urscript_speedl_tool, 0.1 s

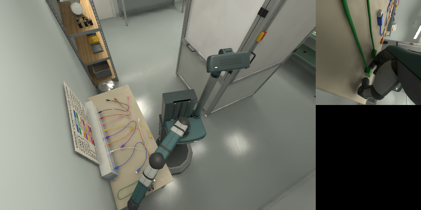R -27 1280 101, 74 66 14, -18 0 98, 15, tips 17 26 106, 17 69 108, 6 43 74. Base. Camera 1283, 1 84 54, 100 -1 0

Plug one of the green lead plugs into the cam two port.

speedl(in_tool([0.000, 0.000, 0.000, 0.00, 0.00, 0.00]), a=5)
rq_move(219)
set_thumb([0.005, 0.025, 0.000])
set_index([0.011, -0.032, -0.011])
set_middle([0.000, 0.000, 0.000])
set_base([0.000, 0.000, 0.00])
